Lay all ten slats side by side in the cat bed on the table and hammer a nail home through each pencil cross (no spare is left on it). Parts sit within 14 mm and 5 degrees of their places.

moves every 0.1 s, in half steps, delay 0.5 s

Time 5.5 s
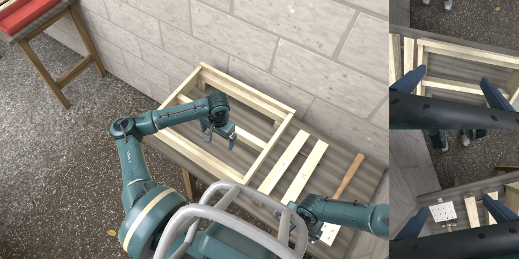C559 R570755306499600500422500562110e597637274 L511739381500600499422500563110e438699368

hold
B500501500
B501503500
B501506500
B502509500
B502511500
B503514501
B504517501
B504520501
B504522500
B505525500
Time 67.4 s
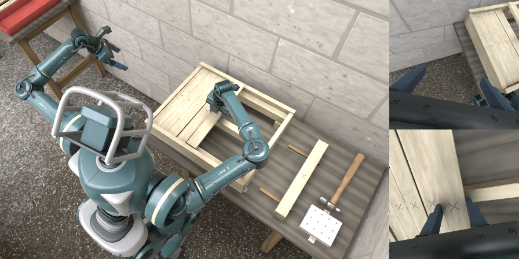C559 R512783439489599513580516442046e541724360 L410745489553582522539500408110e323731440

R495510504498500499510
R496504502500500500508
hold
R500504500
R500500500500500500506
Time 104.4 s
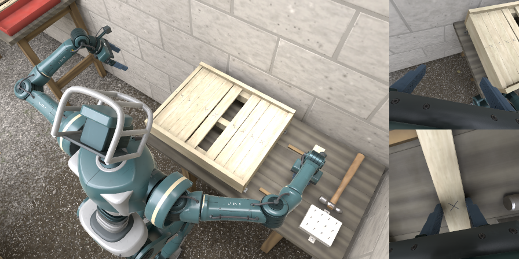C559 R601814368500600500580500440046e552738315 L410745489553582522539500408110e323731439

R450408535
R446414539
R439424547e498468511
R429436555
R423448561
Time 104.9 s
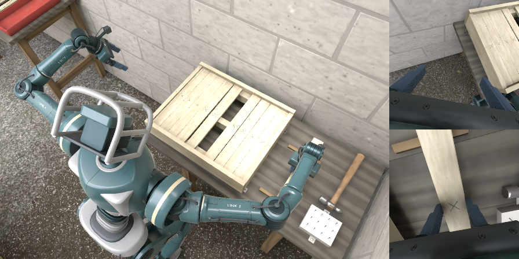C559 R594798374500600500580500440046e552732312 L410745489553582522539500408110e323731439

R418464565502500501500
R417476567
R415484567503500499500
R414490569
R412496571e493486557
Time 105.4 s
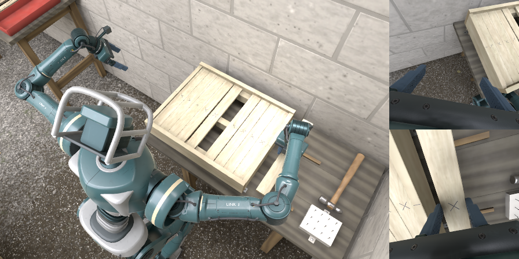C559 R577779387500600500580500440046e552725316 L410745489553582522539500408110e323731440

R415502570e490486566
R414504569501498498500e486486569
R414504569
R414502569503500499500
R415504570503500499500
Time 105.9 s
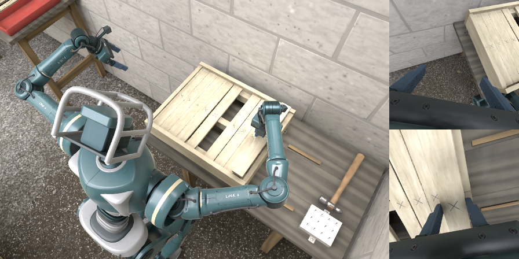C559 R555776405501600502580500440046e551722329 L410745489553582522539500408110e323731440

R419504568
R422504563503500499500
R444502546
R473500521
hold
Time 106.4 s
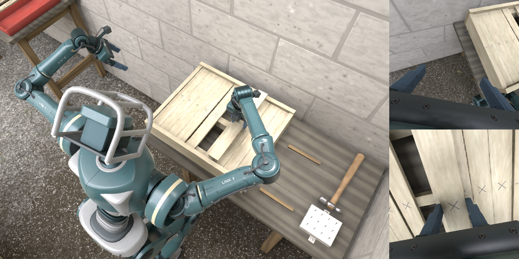C559 R532777424502600503580500440046e546720349 L410745489553582522539500408110e323731440

hold
hold
hold
R508508495
R512516491
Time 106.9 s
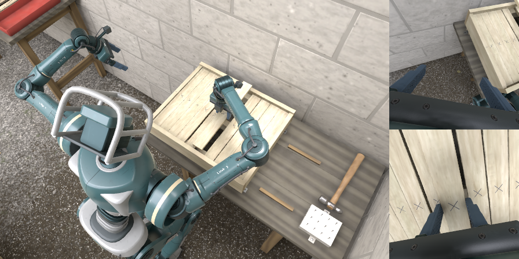C559 R520777434502600504580500440046e541720360 L410745489553582522539500408110e323731440

R511522493
R504522498
R498518496
R494514494
R496512495497500501500
R499512497496500502500
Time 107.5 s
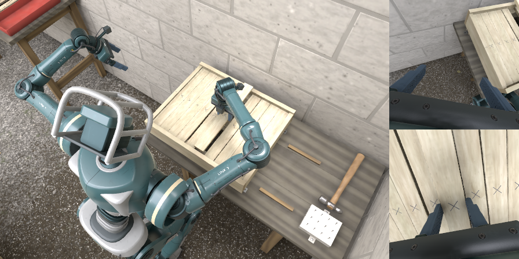C559 R522780432502600504580500440046e542721358 L410745489553582522539500408110e323731440

R502516501495500504500
R502520501495500504500
R499516502
R499510502500500500510
R500506500500500500508
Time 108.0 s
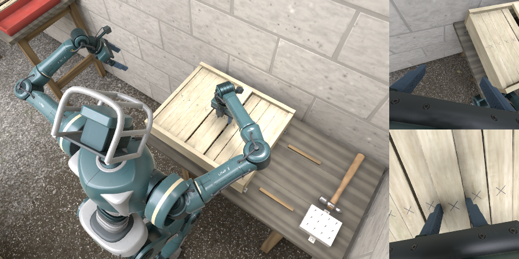C559 R521784431502600502580500440046e542723358 L410745489553582522539500408110e323731439

hold
hold
R500502500500500500506
R501480498
R502454497
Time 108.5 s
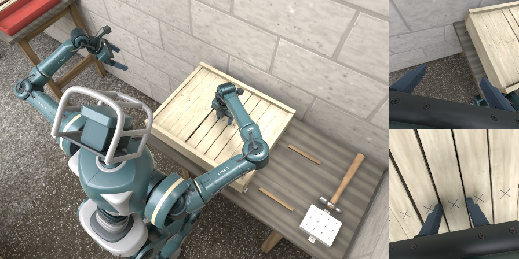C559 R521787432500600500580500440056e542725360 L410745489553582522539500408110e323731439

R510428487
R514422478
R517428473
R517444473
R512466484
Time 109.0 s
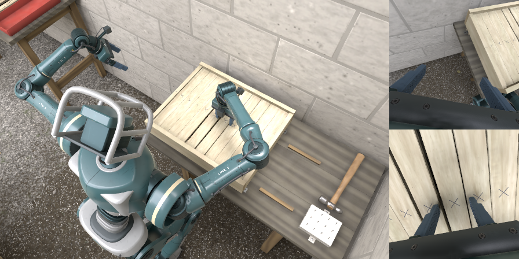C559 R522783431500600500580500440060e542723359 L410745489553582522539500408110e323731440

hold
hold
hold
hold
hold
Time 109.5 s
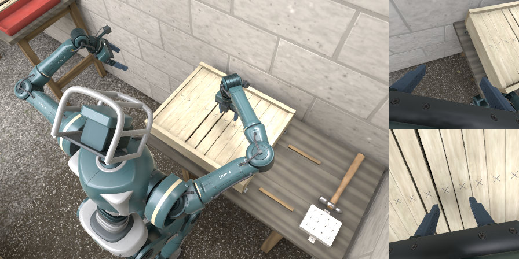C559 R525767426500600500580500440060e543716353 L410745489553582522539500408110e323731440

hold
R500502500
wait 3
B500499504
B498495515
B496490530
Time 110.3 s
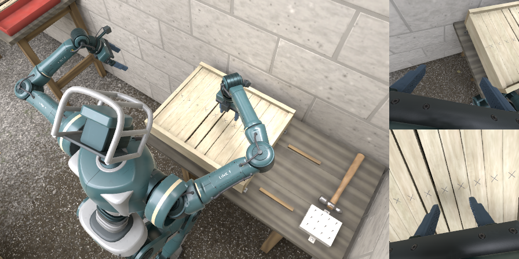C559 R525767426500600500580500440060e543716353 L410745489553582522539500408110e323731440

B494485545
B493480558
B492477567
B492476571
B492476571
B493477568
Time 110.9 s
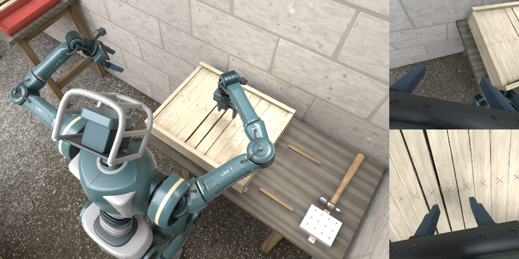C559 R521767430500600500584500446060e545716359 L401745484551582526546500411110e318731428

B493479561
B494483550
B495488537
B498493521
hold
